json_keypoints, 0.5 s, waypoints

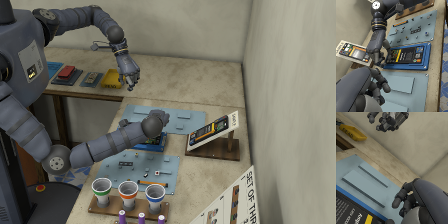R 548 51 831, 0 41 -91, 0 91 41, 10, tips 17 29 107, 18 65 107, 7 43 74, -10 40 66, -22 39 59. L 404 187 922, 0 0 -100, -67 74 0, 23, tips 16 -20 107, 17 -73 108, 6 -43 74, -10 -40 66, -22 -39 59. Base. Camera 714 -1049 1644, -9 83 -55, 99 13 3
{"right": {"points": [547.1, 2.3, 940.5, 547.6, 37.5, 824.8, 547.6, 65.0, 837.1], "thumb": [17.4, 29.0, 106.5], "index": [17.9, 65.0, 107.4], "middle": [6.6, 43.4, 73.7], "ring": [-9.6, 39.9, 65.7], "little": [-21.6, 38.8, 59.3]}, "left": {"points": [404.0, 186.6, 1041.8, 389.7, 202.8, 921.8, 418.3, 171.0, 921.7], "thumb": [16.0, -20.5, 106.8], "index": [17.0, -73.2, 107.8], "middle": [6.0, -43.4, 73.9], "ring": [-10.2, -40.2, 65.8], "little": [-21.7, -39.1, 59.5]}, "base": [0.0, 0.0, 0.000]}

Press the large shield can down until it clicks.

{"right": {"points": [547.1, 2.1, 929.4, 547.7, 36.9, 813.6, 547.7, 64.6, 825.9], "thumb": [17.3, 29.0, 106.5], "index": [17.9, 64.6, 107.6], "middle": [6.6, 43.9, 73.0], "ring": [-9.7, 39.9, 65.8], "little": [-21.4, 38.8, 59.4]}, "left": {"points": [404.0, 186.8, 1041.7, 389.7, 203.0, 921.8, 418.5, 171.0, 921.7], "thumb": [16.0, -20.6, 106.8], "index": [17.0, -72.9, 107.1], "middle": [6.0, -43.4, 74.0], "ring": [-10.3, -40.1, 65.8], "little": [-21.0, -39.3, 58.8]}}
